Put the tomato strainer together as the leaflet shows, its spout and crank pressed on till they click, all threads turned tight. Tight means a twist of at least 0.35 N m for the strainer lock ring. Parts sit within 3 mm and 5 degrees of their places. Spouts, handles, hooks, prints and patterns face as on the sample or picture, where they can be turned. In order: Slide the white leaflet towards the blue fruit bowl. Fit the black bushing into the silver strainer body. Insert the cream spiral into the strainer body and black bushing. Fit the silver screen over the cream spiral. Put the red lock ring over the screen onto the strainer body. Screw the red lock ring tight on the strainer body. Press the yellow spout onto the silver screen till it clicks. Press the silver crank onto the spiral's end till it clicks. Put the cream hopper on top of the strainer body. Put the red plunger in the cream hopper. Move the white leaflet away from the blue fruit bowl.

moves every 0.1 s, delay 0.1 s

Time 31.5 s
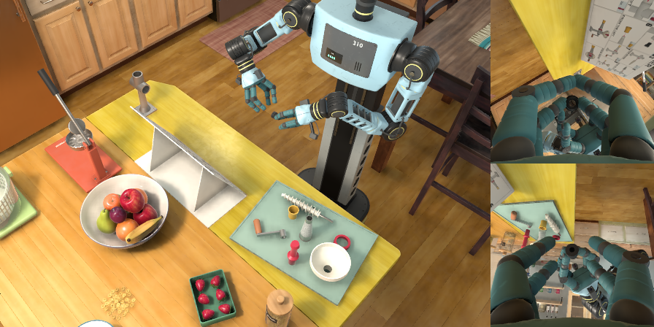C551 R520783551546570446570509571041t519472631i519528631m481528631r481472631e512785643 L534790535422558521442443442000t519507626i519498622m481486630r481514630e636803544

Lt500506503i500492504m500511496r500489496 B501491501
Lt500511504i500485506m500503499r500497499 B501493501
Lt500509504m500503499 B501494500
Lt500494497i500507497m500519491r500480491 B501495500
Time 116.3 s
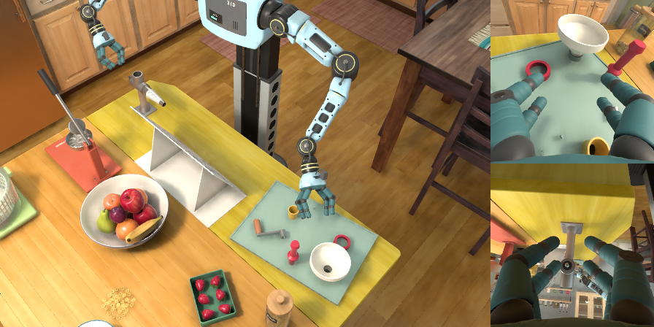C551 R368806636546571446570509571030t519477631i519523631m481523631r481477631e388732717 L565818457518550416407481468071t518543631i519457631m481456631r481543631e587752561

L534519482505492488500e474527489
L521515484503495493500e475518487
L510510487e480511490
L503506492e487506493
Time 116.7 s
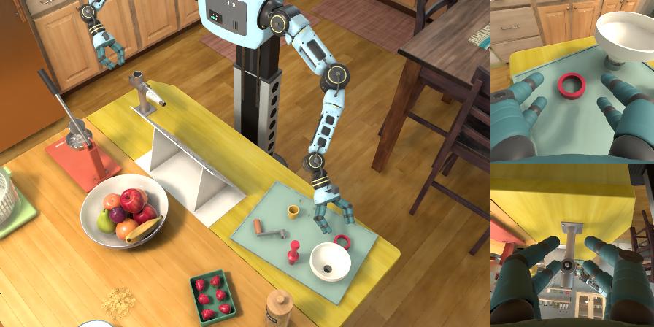C551 R368806636546571446570509571030t519477631i519523631m481523631r481477631e388732717 L580825450537551422410500457071t518543631i519457631m481456631r481543631e579761558

L500502497
hold
hold
hold
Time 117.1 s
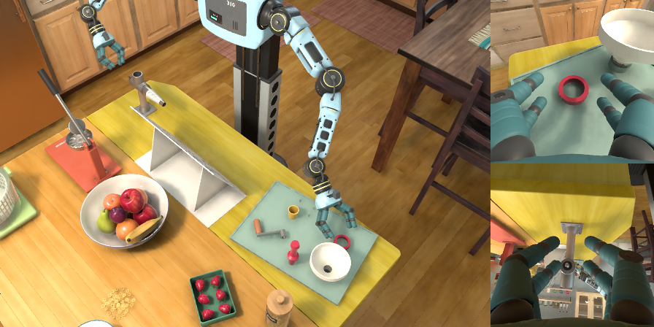C551 R368806636546571446570509571030t519477631i519523631m481523631r481477631e388732717 L581827448538550422410501456071t518543631i519457631m481456631r481543631e576763556

hold
hold
L499499501
L499499501
L499499501
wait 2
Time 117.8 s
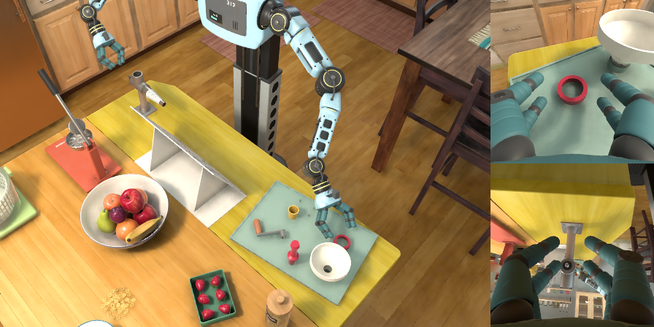C551 R368806636546571446570509571030t519477631i519523631m481523631r481477631e388732717 L580827448538550422410501457071t518543631i519457631m481456631r481543631e576763556

L501500500
L502501498
L504503495
L505506493
L507507490499500500500
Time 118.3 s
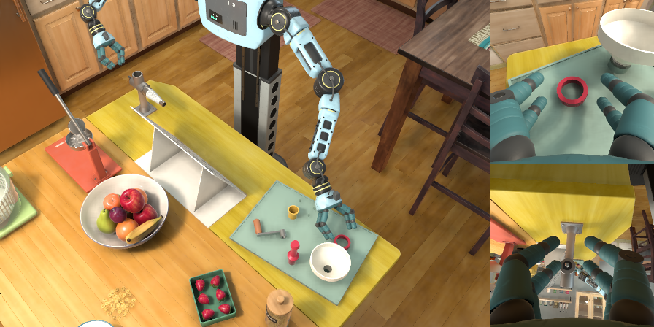C551 R368806636546571446570509571030t519477631i519523631m481523631r481477631e388732717 L581828446538550422410501457071t518543631i519457631m481456631r481543631e575764555

L507509488
L507509488
L506507490
L504504493
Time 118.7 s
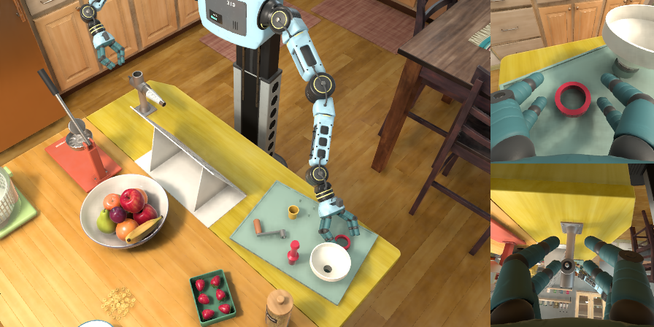C551 R368806636546571446570509571030t519477631i519523631m481523631r481477631e388732717 L583831442538550422410500457071t518543631i519457631m481456631r481543631e567766552

L503501496
L502500498
hold
hold
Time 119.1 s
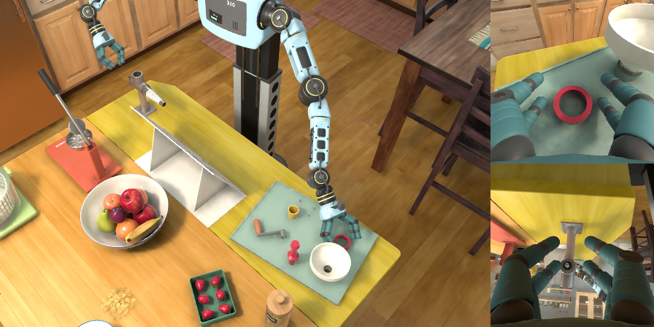C551 R368807636546571446570509571030t519477631i519523631m481523631r481477631e388732717 L584832440538550422410500457071t518543631i519457631m481456631r481543631e561767550

hold
Lt500494500i500506500m500506500r500494500
Lt500488500i500512500m500512500r500488500
Lt500488500i500512500m500512500r500488500
Lt500490500i500511500m500512500r500489500
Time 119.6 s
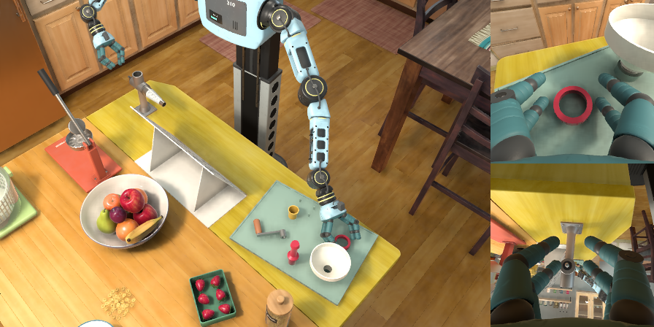C551 R368807636546571446570509571030t519477631i519523631m481523631r481477631e388732717 L584832440538550422410500457061t518538631i519461631m481461631r481539631e561767549

Lt500491498i500514498m500514498r500486498
Lt500481494i500530490m500531490r500469490
Lt500472488i500542478m500547477r500453477
Lt500480491i500531483m500544479r500456479
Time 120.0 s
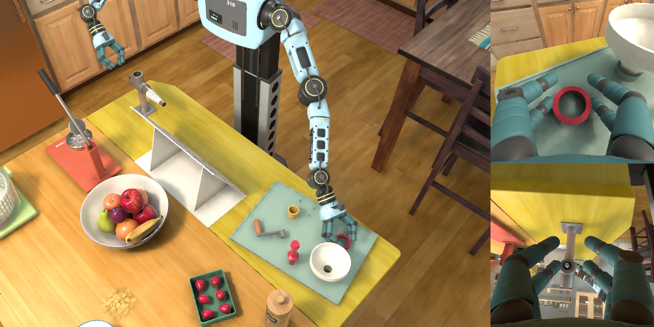C551 R368806636546571446570509571030t519477631i519523631m481523631r481477631e388732717 L584832440538550422410500457035t518526630i519475630m481468631r481532631e561767549

Lt500515505i500479507m500504500r500496500
Lt500518507i500473511m500505500r500495500
Lr500494500
Lm500508500r500492500
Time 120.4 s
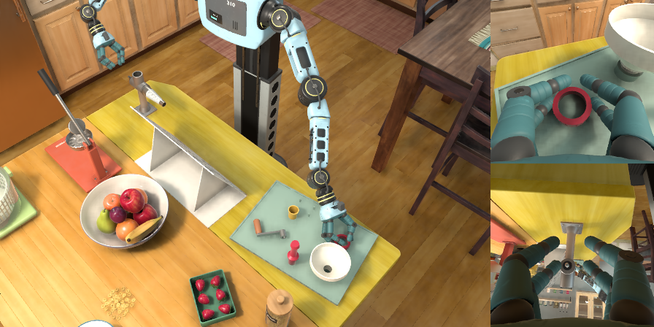C551 R368807636546571446570509571030t519477631i519523631m481523631r481477631e388732717 L584832440538550422410500457009t518517628i519491625m481468631r481532631e561767549

Lm500509500r500491500
Lm500510499r500490499
Lm500511498r500489498
L500496501m500512498r500488498
L499493502500500501500m500513498r500487498
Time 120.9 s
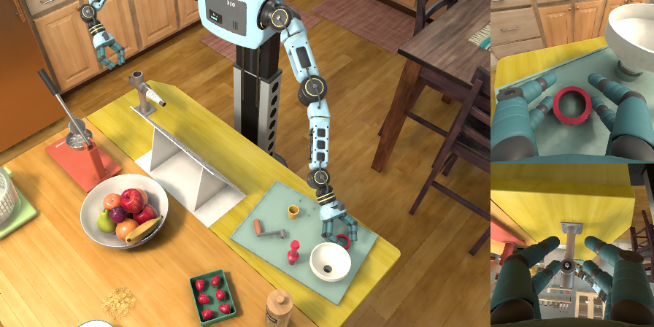C551 R368807636546571446570509571030t519477631i519523631m481523631r481477631e388732717 L584832440538550422410500457038t518527631i519473631m481468632r481532632e561767549

L494486507501501503500m500514498r500487497
L487481513502501504500r500486497
L475475523505501507500m500515497r500485497
L464472531507501509500m500516497r500484497
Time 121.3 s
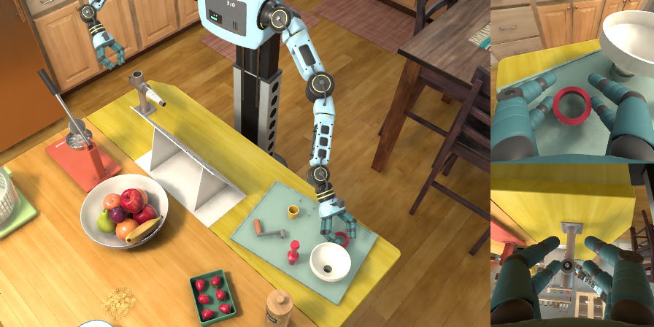C551 R368807636546571446570509571030t519477631i519523631m481523631r481477631e388732717 L583829441537551422410499457038t518527631i519473631m481468632r481532632e569763551

L456471538510501511500m500517496r500484496e534457510
L451472542511501512500m500518496r500483496e526458508
L449472543512501513500m500519496r500482496e521462509
L449473544512501513500m500519495e516469507
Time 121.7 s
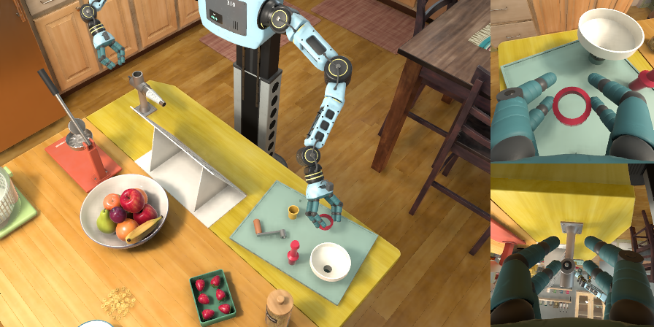C551 R368806636546571446570509571030t519477631i519523631m481523631r481477631e388732717 L570820451530561426410493458038t518527631i519473631m481468632r481532632e582749555

L449475544513500513500m500520495r500481495
L448479544513500514500m500521495r500480495
L447484544513500513500m500521494
L445488544513500513500m500522494r500479494
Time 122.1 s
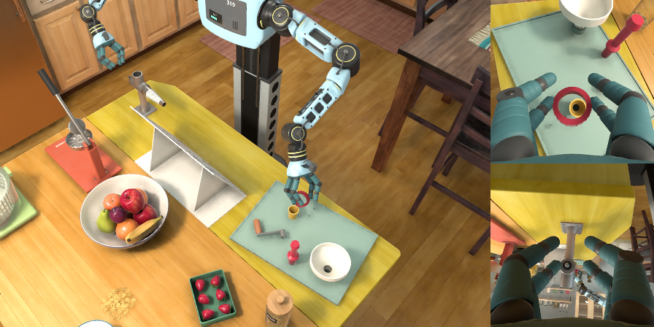C551 R368807636546571446570509571030t519477631i519523631m481523631r481477631e388732717 L550810469518576437412484456038t518527631i519473631m481468632r481532632e587739557

L445492545513500513500m500523494r500478494
L444494545513500513500r500477493
L444495546513500512500m500524493r500476493
L444496546513500512500r500476493
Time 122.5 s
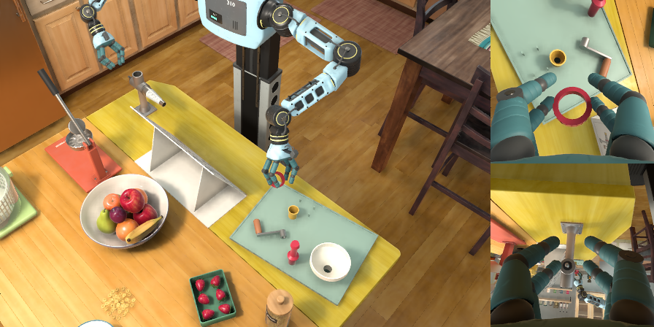C551 R368807636546571446570509571030t519477631i519523631m481523631r481477631e388732717 L530807485505586450414478453038t518527631i519473631m481469632r481532631e586739557

L444497546513499512500m500525493r500475493
L444498545513499512500m500526492r500474493
L444500545514499512500
L444501545514499512500m500527492r500473492e479511485
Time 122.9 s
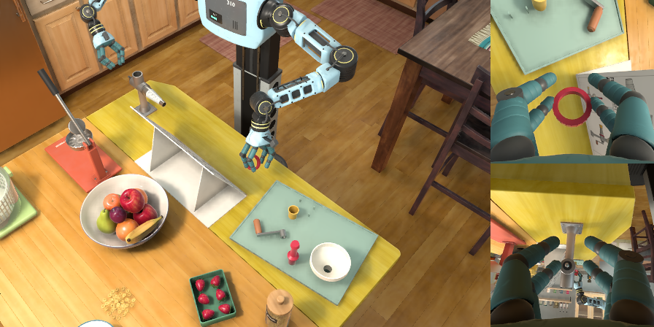C551 R368807636546571446570509571030t519477631i519523631m481523631r481477631e388732717 L510806502494593463418474449038t518527631i519473631m481469632r481531631e583742554

L444501545514499511500m500527491r500472492e477514485
L444501545514500511500m500528491e474515485
L445502546514500511500r500471491
L445502545514499511500m500529491r500470491
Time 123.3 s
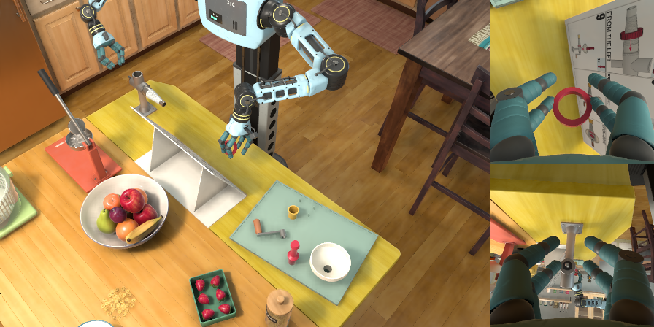C551 R368807636546571446570509571030t519477631i519523631m481523631r481477631e388732717 L491807518482596479422473443038t518527631i519473631m481469631r481531631e575747549

L445501545514499510500m500529490
L445501545515499510500m500530490r500469490
L445500545515499510500m500531490r500468490
L445500545515499510500m500531489
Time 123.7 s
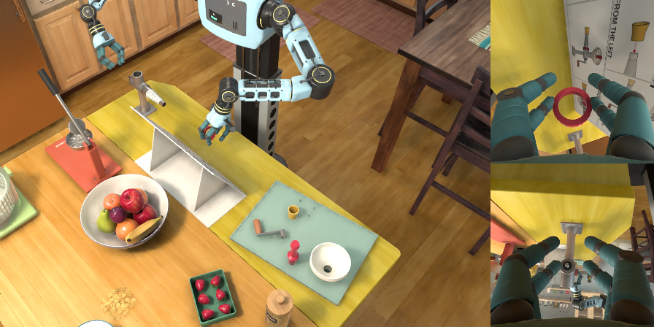C551 R368807636546571446570509571030t519477631i519523631m481523631r481477631e388732717 L471808535471596495426474438038t518527631i519473631m481469631r481531631e563754545

L445500545515499510500m500532489r500467489
L446500545514500509500r500466489
L448500543513500509500m500533488r500466488
L453500540512500508500r500465488
